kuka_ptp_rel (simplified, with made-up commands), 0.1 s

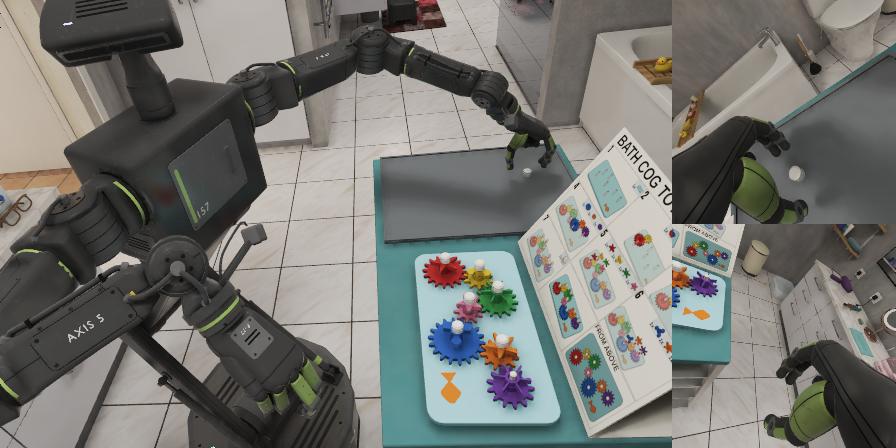R joints 99 72 -84 134 68 -85 69, 411 -266 182, -1 0 -100, 99 -13 -1, 45, tips 15 17 124, 24 76 125, 7 77 125, -10 40 66, -22 39 59. L joints 93 68 -109 72 69 -47 48, 562 546 45, 0 0 -100, -86 -50 0, 62, tips 15 -6 124, 23 -83 125, 6 -83 125, -10 -40 66, -21 -39 59. Torso joints 403. Base. Camera 685 -500 738, -43 64 -64, 88 46 -12

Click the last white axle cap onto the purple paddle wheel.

R: GRIP(45.3)
L: PTP_REL {A1 0.04, A2 -0.01, A3 -0.05, A4 0.01, A5 0.01, A6 0.00, A7 0.01}
L: GRIP(55.7)
